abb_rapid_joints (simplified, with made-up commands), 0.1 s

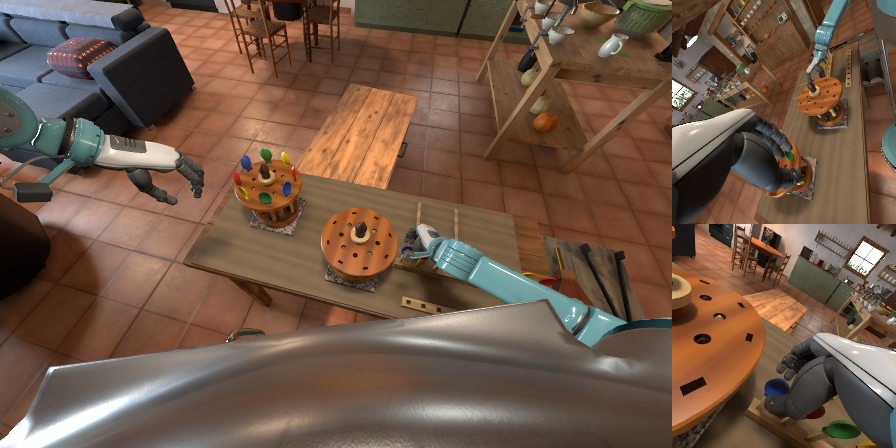R joints -4 46 -36 111 -2 -53 83, 362 -261 152, 10 23 -97, 93 -37 0, 36, tips 15 21 124, 22 72 125, 4 72 125. L joints 44 60 -34 112 91 -76 -28, 407 249 425, 0 0 -100, -39 92 0, 28, tips 15 -25 125, 22 -68 126, 4 -68 125. Torso joints 520. Base. Camera 87 -9 782, 52 -7 -85, -13 -99 0
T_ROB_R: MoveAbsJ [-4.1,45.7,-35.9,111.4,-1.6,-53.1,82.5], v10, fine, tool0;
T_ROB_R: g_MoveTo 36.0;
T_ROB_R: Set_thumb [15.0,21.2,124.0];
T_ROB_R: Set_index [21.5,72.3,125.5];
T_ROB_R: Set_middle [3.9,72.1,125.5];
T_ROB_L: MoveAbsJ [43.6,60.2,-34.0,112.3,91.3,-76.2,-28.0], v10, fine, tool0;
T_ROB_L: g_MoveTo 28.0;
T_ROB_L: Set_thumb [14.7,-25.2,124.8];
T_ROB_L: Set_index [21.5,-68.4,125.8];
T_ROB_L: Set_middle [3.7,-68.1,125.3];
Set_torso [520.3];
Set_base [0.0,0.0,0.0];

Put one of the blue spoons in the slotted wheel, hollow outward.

T_ROB_R: MoveAbsJ [-4.0,45.5,-36.1,111.0,-1.7,-52.9,82.4], v20, fine, tool0;
T_ROB_R: g_MoveTo 28.9;
T_ROB_R: Set_thumb [14.8,23.8,124.0];
T_ROB_R: Set_index [21.5,67.4,125.5];
T_ROB_R: Set_middle [3.9,67.3,125.5];
T_ROB_L: g_MoveTo 28.1;
T_ROB_L: Set_thumb [14.9,-24.5,124.8];
T_ROB_L: Set_index [21.5,-67.6,125.8];
T_ROB_L: Set_middle [3.7,-68.5,125.3];
